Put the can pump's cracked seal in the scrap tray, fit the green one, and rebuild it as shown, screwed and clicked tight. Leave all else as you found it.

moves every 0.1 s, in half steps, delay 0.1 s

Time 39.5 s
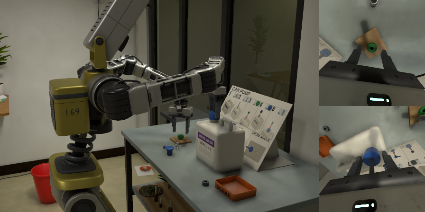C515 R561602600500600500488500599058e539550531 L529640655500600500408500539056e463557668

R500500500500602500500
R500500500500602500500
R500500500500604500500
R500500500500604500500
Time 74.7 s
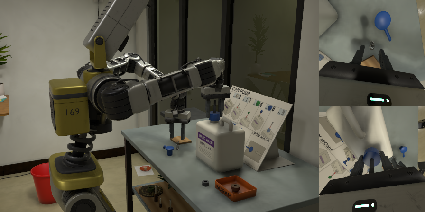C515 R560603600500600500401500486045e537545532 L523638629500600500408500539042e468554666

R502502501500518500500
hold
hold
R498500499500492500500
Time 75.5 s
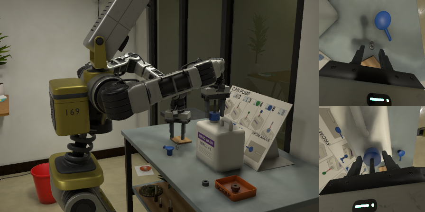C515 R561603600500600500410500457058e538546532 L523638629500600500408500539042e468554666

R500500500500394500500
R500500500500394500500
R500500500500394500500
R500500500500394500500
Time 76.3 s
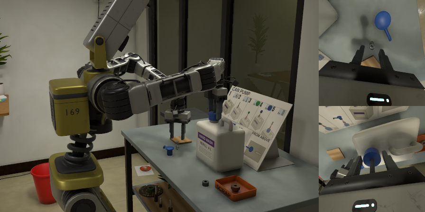C515 R561603600500600500546500411058e538549532 L523638629500600500408500539042e468554666

R500500500502392501500
R500500500502394501500
R500500500500394500500
R500500500500394500500
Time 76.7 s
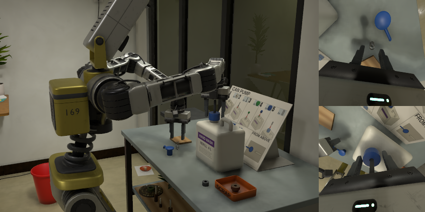C515 R561603600500600500596500472058e539550531 L523638629500600500408500539042e468554666

R500500500500394500500
R500500500500400500500
R500500500500428500500
R500500500500458500500
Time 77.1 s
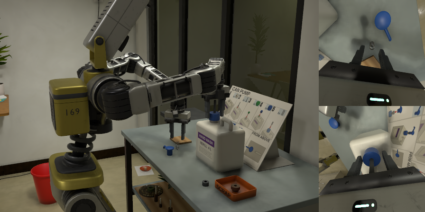C515 R561603600500600500589500546058e539551531 L523638629500600500408500539042e468554666

R500500500500482500500
hold
hold
R500500500500500500460
R500500500500500500460
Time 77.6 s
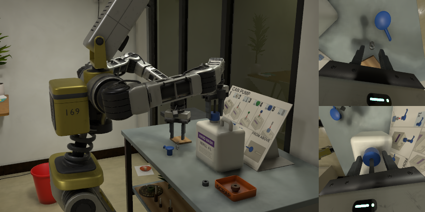C515 R561603600500600500583500556058e539551531 L523638629500600500408500539042e468554666

R500500500500500500460
R502500501500500500490
R502500501500508500490
R502500501500546500490
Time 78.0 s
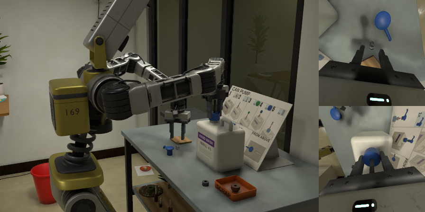C515 R560603600500600500582500557045e539551531 L523638629500600500408500539042e468554666

R502500501500586500500e498490499
R502500501500604500500
R502502501500606500500
R502502501500608500500
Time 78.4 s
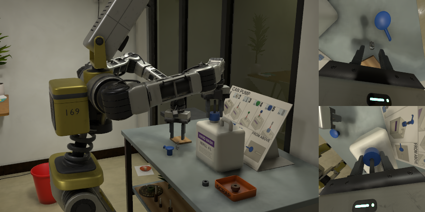C515 R560603600500600500600500508045e538550531 L523638629500600500408500539042e468554666

R502502501500608500500
R502502501500608500500
R502502501500608500500
R502502501500608500500
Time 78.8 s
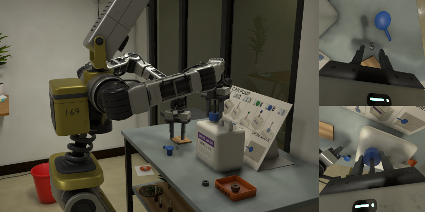C515 R561603600500600500575500434045e538549531 L523638629500600500408500539042e468554666

R502502501500608500500
R502502501500608500500
R502502501500608500500 L500504500
R502502501500608500500 L500522500
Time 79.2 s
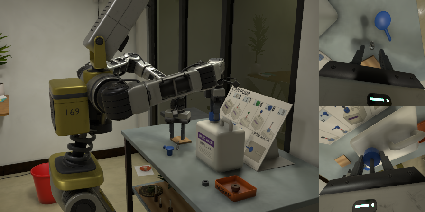C515 R561603600500600500504500400045e538548531 L523638629500600500408500539042e468554666

R502502501500608500500 L500542500
R502502501500608500500 L502542499
R502502501499608502500 L502532501
R502502501499608502500 L500520500500502500500
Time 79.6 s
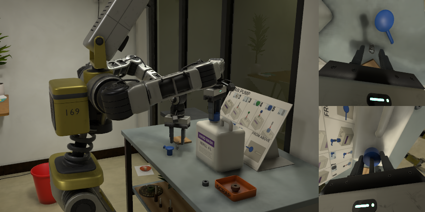C515 R561604600500600500431501428045e538547531 L523645629500600500408500539042e470557665

R502502501500604500500 L500510500500502500468
R502502501500574500500 L500504500500500500500
R502502501499542502500 L500500500
R502502501500522500500
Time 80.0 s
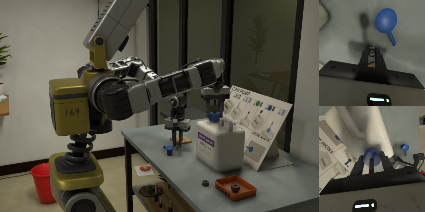C515 R561604600500600500401500489045e538546531 L523647629500600500408500539016e471559664

L502500501
L502500501500500500493
hold
hold
hold
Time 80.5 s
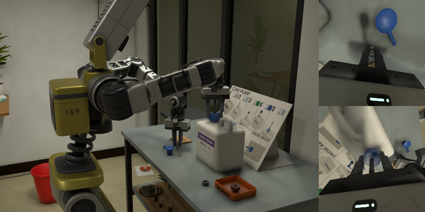C515 R561604600500600500400500496045e538546531 L523647629500600500408500539016e471559664

R501502502500504500517
hold
hold
hold
R498498499500502500500
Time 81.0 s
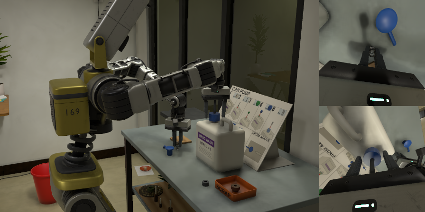C515 R561604600500600500400500498062e537546532 L523647629500600500408500539016e471559664

hold
R500488500
R500466500
R500444500
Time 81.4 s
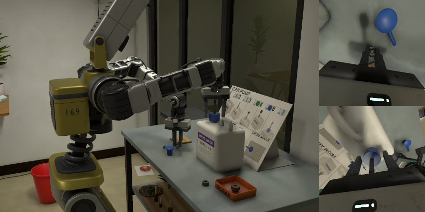C515 R561603600500600500400500499062e537545532 L523647629500600500408500539016e471559664

R500430500
R500426500
R500426500
R497436489500496500486 L500484500
